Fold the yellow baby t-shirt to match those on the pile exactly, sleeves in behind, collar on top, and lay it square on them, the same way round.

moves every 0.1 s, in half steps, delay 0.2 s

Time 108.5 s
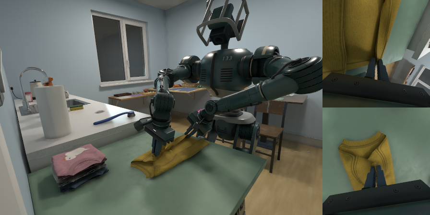C513 R490579389481596519433474569010e505510452 L529582437455577546447436555011e600508361

R497500503494500494500e479492510 L497500503486500486500
R497500503496500493503 L497500503484500485503
R497500503496500493500 L497500503484500485500
R499502501494500494503 L497500503486500486503
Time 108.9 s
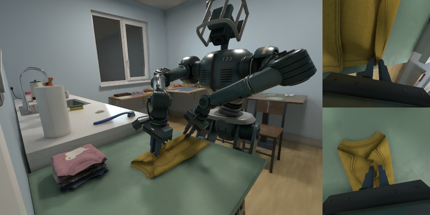C513 R489579389485598515432479570017e500509454 L528582438464585537441448561017e592502364

R497502503496500496500 L496500504486500486500
R497500503496500496504 L496500504486500486503
R497500503494500494500 L497500503486500486500
R497500503494500494503 L499500504486500486504
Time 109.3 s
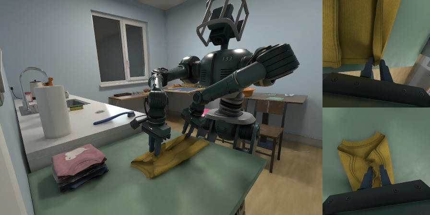C513 R489579390489599512431483570024e497508457 L527582438473592528436461566023e584498369

R497502503494500494500 L497500503486500486500
R497502503494500494503 L497502503484500485503
R497502503496500496500 L497502503484500485500
R497500503496500496500 L499502504487500485500
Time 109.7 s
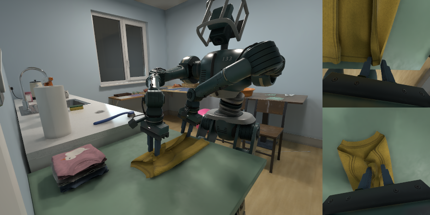C513 R488579391493599508430489571030e494508460 L527582439482597518433475569030e576495374

hold
L499500501497500497500
L500500500
hold
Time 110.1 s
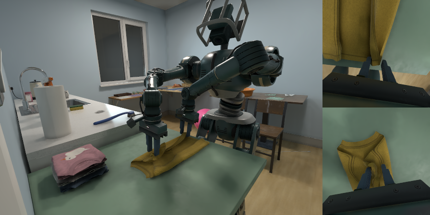C513 R488579391495600505430493571030e491508462 L527582440490599510431486571030e571493379

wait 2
R500502500
R503502500499500499500
R504502498 L500500500499500499500
R507502498497500497500 L501500499497500497500
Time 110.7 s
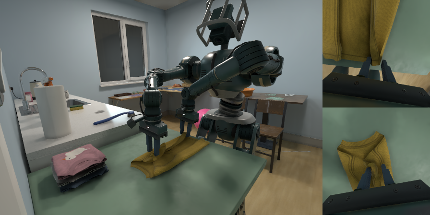C513 R488579391495600505430493571030e492508462 L527582440490599510431486571030e570493379

R510502496497500497500 L501500499496500496500
R511502497496502496500 L500500497496500496500
R515502495496502496500 L501500496496500496500
R515502495496500496500 L504500496496500496500
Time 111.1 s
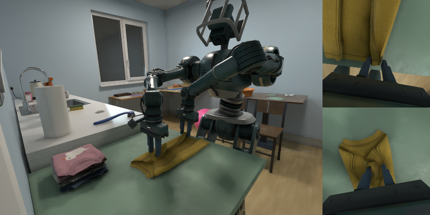C513 R490580390497600503430495571030e491509462 L527582440493599508431489571030e570493380

R517502491496500496500 L506500497494500494500
R514502491 L504500496494500494500
R517500491499500499500 L504500496494500494500
R517500491 L504502493496500496500
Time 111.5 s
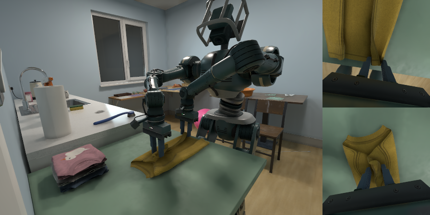C513 R493580389500600500431500572030e491510463 L527582439496600504430494572030e568492381

R518500490 L506500494496500496500
R517502488 L507500493496500496500
R517500488 L508500491
R518500490 L511500488
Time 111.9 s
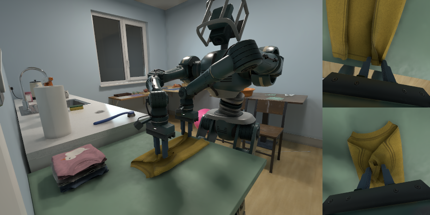C513 R496580387500600500431500572030e492510461 L528582437499600501430499572030e567492383

R515500490 L514498486
R515500490 L515498484
R517500488 L515498484e512488490
R517500488 L515498484
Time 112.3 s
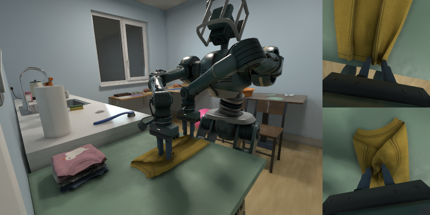C513 R500580385500600500431500572030e495510459 L531582435500600500430500572030e569491381

R515500487 L515496484
R514500488 L512496487
R511500491 L510496490
R508500494 L507498493
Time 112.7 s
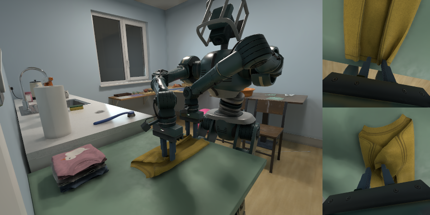C513 R503580382500600500431500572030e498511457 L534581432500600500430500572030e572489379

R506500494 L506498494
hold
R501500499
L500500500
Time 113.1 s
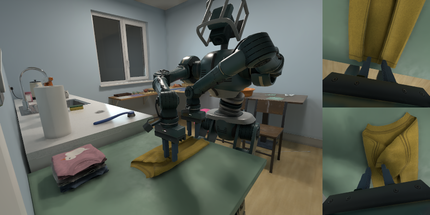C513 R505580381500600500431500572030e500511455 L535581430500600500430500572030e574488377

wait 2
R500498500500502500503 L500498500
R500496500 L500496500
R500490500500506500500 L501492499
R499484501500508500500e496484499 L501488499
R499478501500512500500 L501482499
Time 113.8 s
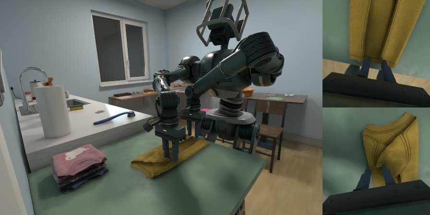C513 R505580381500600500431500573033e500511455 L535580430500600500430500572030e574488377

R499474501500514500500 L501478499
R497476503501518499500 L501476499
R496476504501520501500 L503474497
R494480506501524501500 L504472496
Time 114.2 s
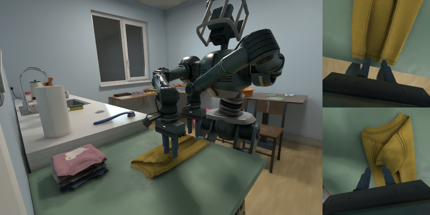C513 R505576381500600500437500578033e499508455 L536577430500600500430500572030e575486376

R494482506500526500500 L504472493
R490484510500530500500 L507476490501500501500
R486484512500534500500 L510480487503500503500
R482484516500536500500 L517482480504500504500
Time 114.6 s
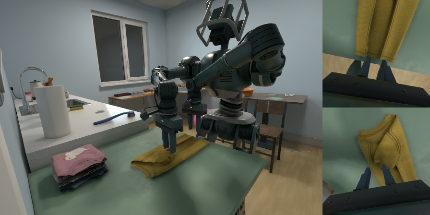C513 R504571382500600500451500587033e498505456 L536571429500600500430500572030e578483375

R478484520500538500500 L523482473504500504500
R475484523500538500500e474486522 L530484465506500506500
R472486523500538500500e475482520 L534486461506500506500
R472488523500540500500 L537486455506500506500e574492469
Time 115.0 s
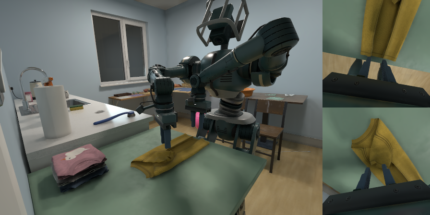C513 R500568385500600500475500597033e493504460 L540567425497600503430496572030e585481371

R471490525501540499500 L536488454504500504500
R471492525501540499500 L531488453506500506500
R471494525500538500500 L529492455506500506500
R472494520500538500500 L520494456506500506500
